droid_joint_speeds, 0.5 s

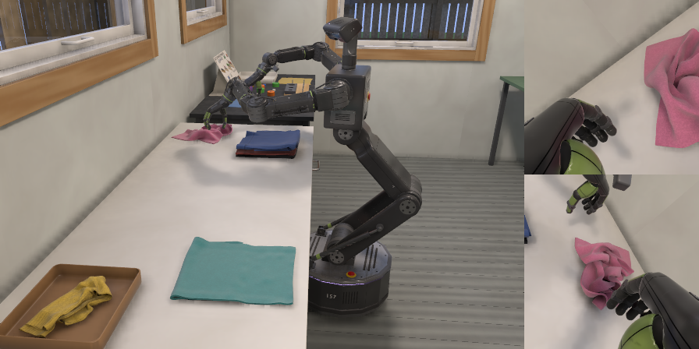R joints 117 52 -116 97 105 -46 -5, 539 -203 975, 5 -3 -100, 71 71 1, 56, tips 15 11 125, 21 82 125, 4 82 125, -13 83 122, -28 85 109. L joints 79 18 -73 77 40 -92 71, 621 102 901, -3 5 -100, -94 -34 1, 52, tips 15 -13 124, 21 -80 125, 4 -80 126, -13 -81 122, -28 -83 109. Torso joints 350. Base. Camera -228 2105 1534, 27 -88 -38, -96 -29 0

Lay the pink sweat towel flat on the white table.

[0.00, 0.00, 0.00, 0.01, -0.01, 0.00, 0.01, 0.42, 0.000, 0.000, 0.000, 0.000, 0.000, 0.000, 0.000, 0.000, 0.000, 0.000, 0.000, 0.000, 0.000, 0.000, 0.000, -0.07, -0.40, -0.06, -0.67, -0.15, 0.21, 0.08, 0.46, 0.000, 0.000, 0.000, 0.000, 0.000, 0.000, 0.000, 0.000, 0.000, 0.000, 0.000, 0.000, 0.000, 0.000, 0.000, 0.000, 0.000, 0.000, 0.000]
